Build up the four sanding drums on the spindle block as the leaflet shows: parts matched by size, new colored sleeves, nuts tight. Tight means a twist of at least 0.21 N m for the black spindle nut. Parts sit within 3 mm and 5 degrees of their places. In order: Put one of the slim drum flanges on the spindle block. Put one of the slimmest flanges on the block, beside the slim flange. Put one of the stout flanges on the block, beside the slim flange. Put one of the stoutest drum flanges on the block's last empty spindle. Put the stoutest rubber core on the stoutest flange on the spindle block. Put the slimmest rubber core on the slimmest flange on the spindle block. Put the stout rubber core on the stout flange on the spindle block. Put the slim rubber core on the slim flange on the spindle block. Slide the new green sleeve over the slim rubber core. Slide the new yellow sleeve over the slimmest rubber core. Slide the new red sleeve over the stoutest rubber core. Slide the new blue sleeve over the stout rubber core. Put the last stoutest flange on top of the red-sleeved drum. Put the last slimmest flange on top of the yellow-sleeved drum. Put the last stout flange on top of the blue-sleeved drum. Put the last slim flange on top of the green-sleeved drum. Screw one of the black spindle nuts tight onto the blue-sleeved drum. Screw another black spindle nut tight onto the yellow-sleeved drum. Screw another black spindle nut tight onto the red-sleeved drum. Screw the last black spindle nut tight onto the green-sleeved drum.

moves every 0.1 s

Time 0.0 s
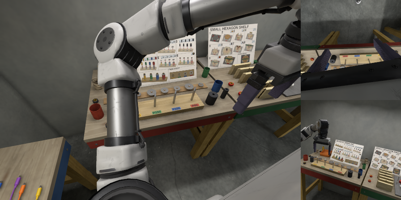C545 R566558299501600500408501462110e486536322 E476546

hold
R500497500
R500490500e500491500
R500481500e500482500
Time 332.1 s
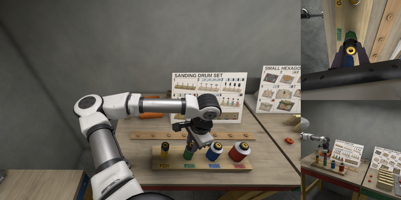C541 R548631318500600500471500596029e457579322 E500541

hold
hold
hold
R501500500500488500500e502503501
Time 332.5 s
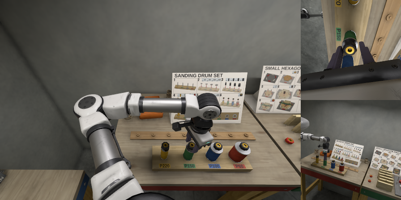C541 R548631319500600500471500596042e457579322 E500541

R500500500500467500500
R500500500500451500500
R500500499500444500500
R500500500500443500500
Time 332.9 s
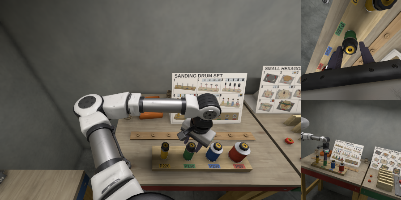C541 R548631319500600500424500564042e457579322 E500541

R500500500500443500500
R500500500500443500500
R500499500500443500500e499495499
R500500500500443500500
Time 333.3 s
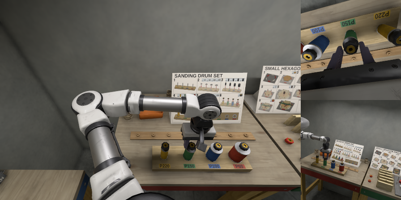C541 R548631319500600500400500491042e457575322 E500541

R500500500500444500500
R500500500501444500500
R500500500501443500500e499493499
R500500500500443500500
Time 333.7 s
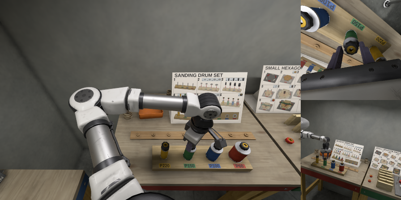C541 R548631319500600501428501430042e457572321 E500541

R500500500500443500500
R500500500500443500500
R500500499500443500500e501492499
R500500500500443500500
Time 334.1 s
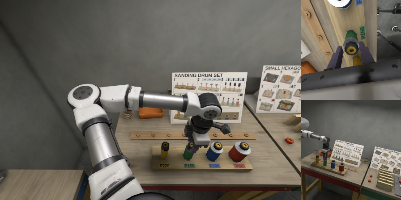C541 R548631319500600500499500400042e457568321 E500541

R500500500501443500500
R500500500501443500500
R500500500500444500500e501490498
R500500500500444500500
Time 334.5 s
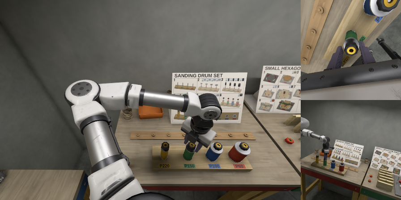C541 R548631319500600500577500436042e457564320 E500541

R500500500500443500500e501490498
R500499500500443501500
R500500500500443500500e502490498
R500500500501443500500
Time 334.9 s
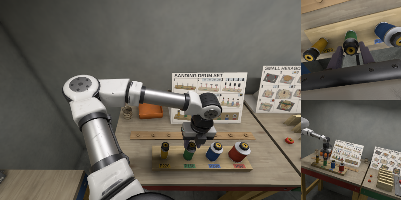C541 R548631319500600500600500509042e458560319 E500541

R500500500501443500500
R500500500500443501500
R500500500500444500500e502488497
R500500500500455500500
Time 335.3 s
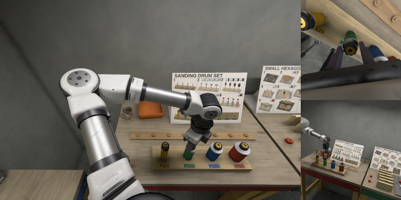C541 R548631319500600500564500577042e459554318 E500541

R500500500500476500500
R500500500
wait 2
R500500500500500500460
R500500500500500500460
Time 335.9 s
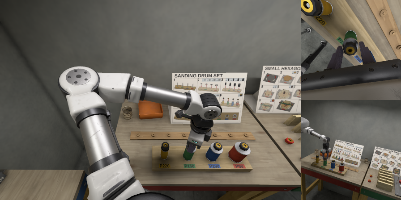C541 R548631319500600500547500588042e459553318 E500541

R500500500500500500460
hold
R501500501501500500471
hold
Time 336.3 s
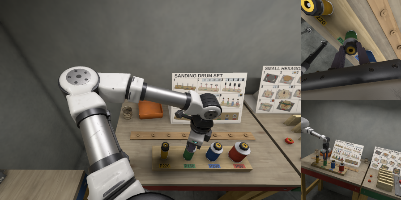C541 R548631319500600500547501588029e459553318 E500541

R501500501500512500500
R500500501500532499500
R500500501500549499500
R500500501500556499500
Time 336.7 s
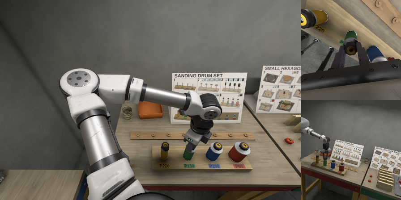C541 R548631319500600500569500573029e458555318 E500541

R501499501499558499500
R501499501499558499500e497517503
R500499501499557499500
R500499501499557500500
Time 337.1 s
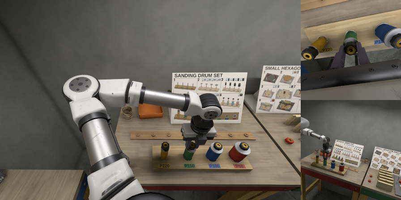C541 R548631318500600500600500493029e458561319 E500541

R500499501500557500500
R500499501500558500500
R500499501499558500500
R500499501499557500500
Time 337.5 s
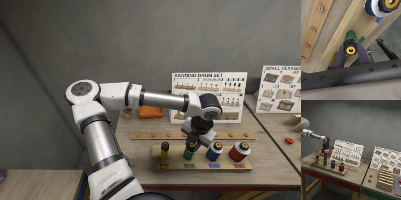C541 R548631318500600500565501424029e457565320 E500541

R500499501499557500500
R500499501499557500500
R500499502499558500500
R500499502499558500500
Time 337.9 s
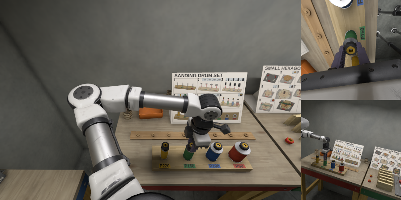C541 R548631318500600501493501400029e457569321 E500541

R500499502499557500500
R500499502499557500500
R500499502499557500500
R500499502499557500500
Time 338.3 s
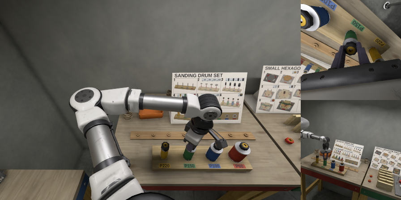C541 R548631318500600501424501435029e457572321 E500541

R500499502499557500500
R500499502499557500500
R500499502499558500500e500511501
R500499502499558500500
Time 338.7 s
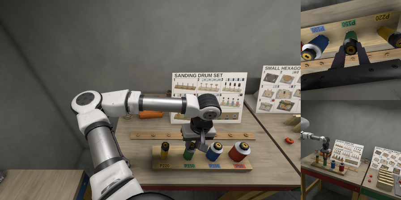C541 R548631318500600500400500507029e457576322 E500541

R500498502500557500500
R500498502500557500500
R500498502500557500500
R500498502500557500500
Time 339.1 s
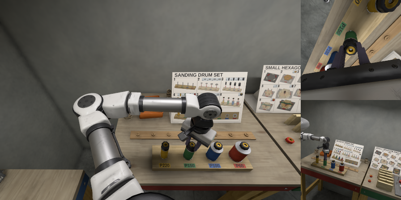C541 R548630318500600500435500576029e457578322 E500541

R500498502500546500500
R500498502500525500500
hold
hold
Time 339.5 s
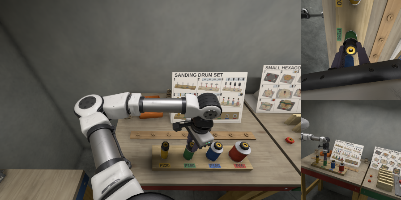C541 R548630318500600500470500596029e457580322 E500541

hold
R500498502500500500513
hold
hold
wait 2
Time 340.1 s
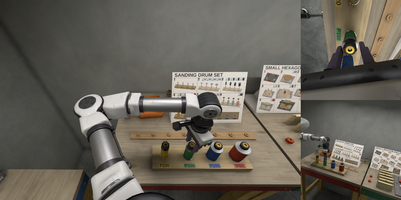C541 R548630319500600500470500596042e457579322 E500541

hold
R500500500500488500500
R500500500500467500500
R500500500500451500500
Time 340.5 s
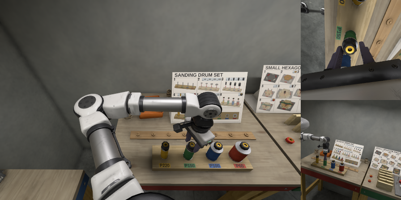C541 R548630319500600500461500592042e457579322 E500541

R500500500500444500500e501497500
R500500500500443500500
R501501499500443500500
R500501499501444500500
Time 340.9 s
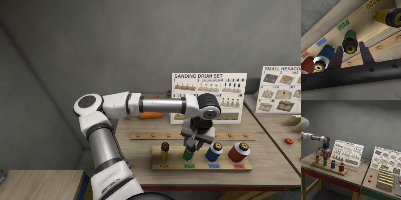C541 R548632319500600500405500530042e457578322 E500541

R500500500501444500500
R500499500500443500500
R500500500500443500500
R500500500500443500500
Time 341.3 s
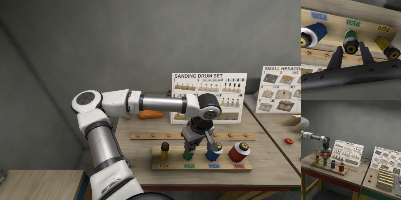C541 R548632319500600500411500454042e457574322 E500541

R500500500501443500500e500494499
R500500500500443500500
R500500500500443500500
R500499500500443500500
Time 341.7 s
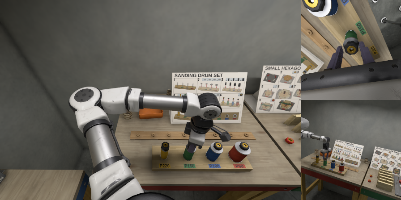C541 R548631319500600500470500405042e457571321 E500541

R500500500501443500500
R500500500501444500500e500493499
R500500500501444500500
R500500500500443500500
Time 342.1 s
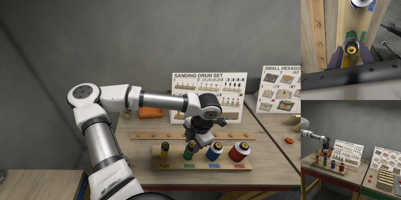C541 R548631319500600500546500411042e457567321 E500541

R500500500500443500500
R500500500500443500500
R500500500500443500500e501490498
R500500500500443500500
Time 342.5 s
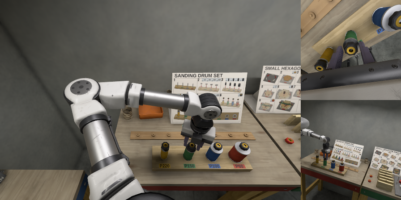C541 R548631319500600500595500470042e457563320 E500541

R500500500501443500500
R500500500501444501500
R500500500500444501500e502489498
R500500500500443500500
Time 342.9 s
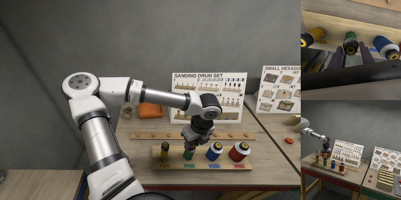C541 R548631319500600500593500537042e458557319 E500541

R500500500500443500500
R500499500501455500500
R500500500500476500500
hold
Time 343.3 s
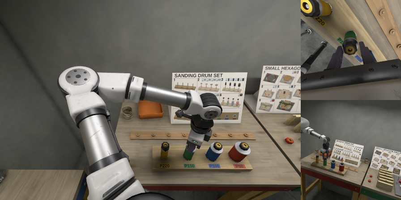C541 R548631319500600500547500588042e459553318 E500541

R500500500500499500500
hold
hold
R500500500500500500460
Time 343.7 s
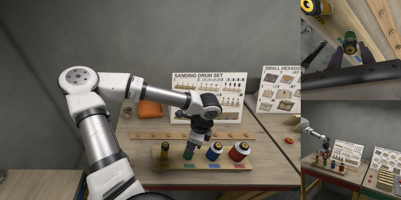C541 R548631319500600500546500589042e459553318 E500541

R500500500500500500460
R500500500500500500460
hold
R500500500500500500464
hold
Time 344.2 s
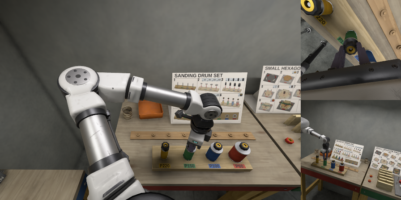C541 R548631319500600500546500589029e459553318 E500541

R500500501500504500500
R500500501500522500500
R500500501500541500500
R500500501500553500500e496516504
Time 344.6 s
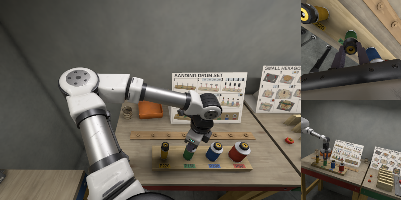C541 R548631319500600500568500573029e458554318 E500541

R500500501499556500500
R500500501499557500500
R500500501499556500500
R500500501499556500500
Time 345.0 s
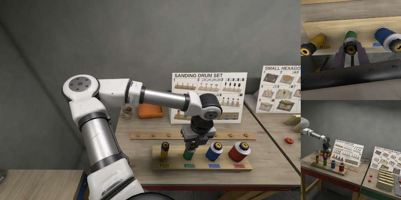C541 R548631319500600500600500505029e458560319 E500541

R500500501499556500500
R500500502499557500500
R500500502499557500500
R500500502499556500500
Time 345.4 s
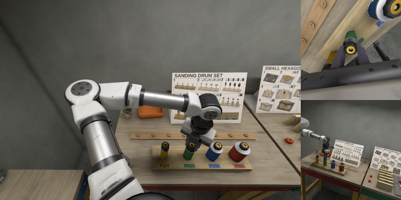C541 R548631319500600500575500433029e457565320 E500541

R500500502499556500500
R500500502499556500500
R500499502499556500500
R500499502499556499500
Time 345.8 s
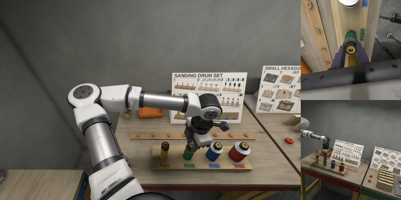C541 R548631319500600500517500401029e457568321 E500541

R500499502499556499500
R500499502499556500500
R500499502499556500500
R500499502499557500500
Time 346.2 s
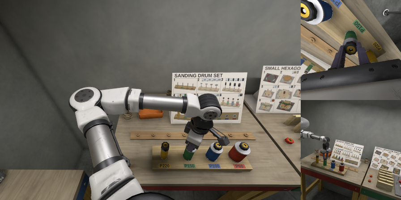C541 R548631318500600500436500423029e457572321 E500541

R500499502499557500500
R500499502499556500500
R500499502499556500500
R500499502500556500500
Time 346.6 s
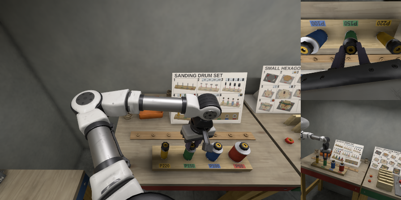C541 R548631318500600500401500490029e457575322 E500541

R500499502500556500500e500509501
R500499502500556500500
R500499502500553500500
R500499502500536500500
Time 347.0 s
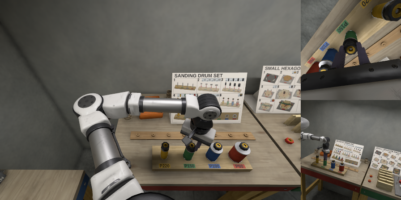C541 R548631318500600500420500560029e457578322 E500541

hold
hold
hold
R500499501500502500540
R500499501500502500540
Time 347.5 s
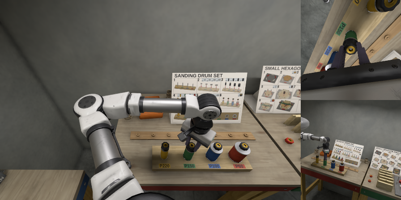C541 R548631318500600500428500570029e457579322 E500541

R500499501500502500540
R500499501500502500539
hold
hold
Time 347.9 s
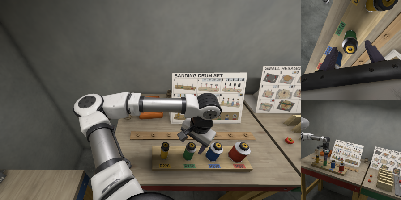C541 R548631319500600500429500571069e457579322 E500541

hold
hold
R500497500
R500490500
R500480500
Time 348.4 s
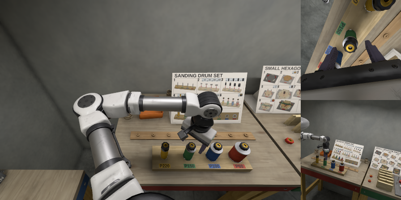C541 R548629319500600500430500571070e457578322 E500541

R500468498
R500460496
R500454492500499500500e502466496
R500454488e502459493
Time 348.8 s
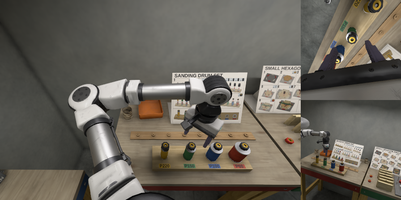C541 R548612317500600500429500570070e458569321 E500541

R500457485e502462492
R500466485500499500500
R500476489
R500486494
